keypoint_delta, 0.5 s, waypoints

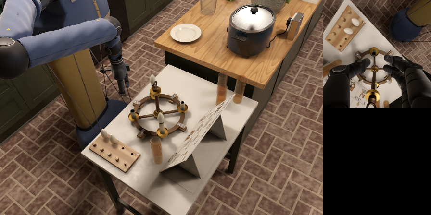R -253 1014 979, 1 100 0, -9 0 100, 35, tips 0 -29 176, 15 28 178, -15 29 178. Base. Camera 1255, -5 77 64, 100 7 0

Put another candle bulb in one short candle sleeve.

R444533440533499521466500477t500500500i500500500m500500500 B500500500
